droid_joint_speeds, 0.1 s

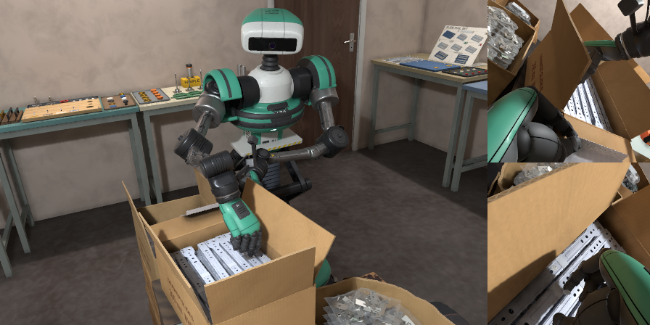R joints 71 40 -30 54 56 -86 -22, 638 -411 899, -23 -7 -97, 92 32 -24, 15, tips 15 26 124, 17 70 125, 7 43 74, -10 41 65, -22 40 59. L joints 57 -11 -82 81 -18 -47 154, 447 -361 923, 15 -97 -21, -98 -18 11, 0, tips 17 -43 124, 16 -53 126, 7 -45 63, -10 -43 56, -22 -42 51. Torso joints 211. Base. Camera 1391 -742 1483, -83 38 -40, 44 90 -5

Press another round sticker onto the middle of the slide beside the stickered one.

[0.00, 0.00, 0.00, 0.00, 0.00, 0.00, 0.00, 0.83, 0.000, 0.000, 0.000, 0.000, 0.000, 0.000, 0.000, 0.000, 0.000, 0.000, 0.000, 0.000, 0.000, 0.000, 0.000, 0.00, 0.00, 0.00, 0.00, 0.00, 0.00, 0.00, 1.00, 0.000, 0.000, 0.000, 0.000, 0.000, 0.000, 0.000, 0.000, 0.000, 0.000, 0.000, 0.000, 0.000, 0.000, 0.000, 0.000, 0.000, 0.000, 0.00]
